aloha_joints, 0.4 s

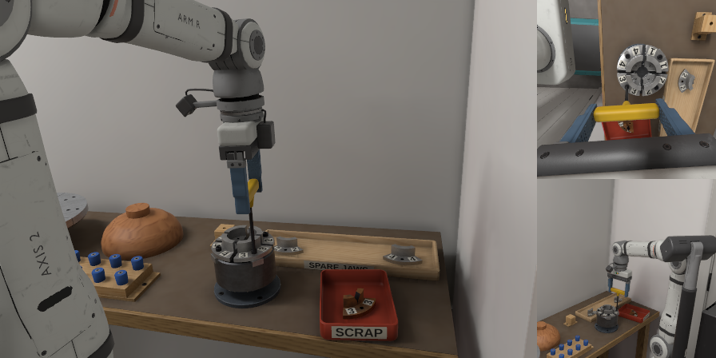R joints 11 -9 114 0 75 -108, 394 -64 195, -1 -1 -100, 99 13 -1, 81. Torso joints 396. Camera -198 -310 438, 89 32 -32, 31 -95 -8
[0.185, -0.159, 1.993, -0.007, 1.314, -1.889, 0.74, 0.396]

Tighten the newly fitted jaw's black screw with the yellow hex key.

[0.179, -0.165, 1.999, -0.006, 1.315, -0.955, 0.65, 0.396]
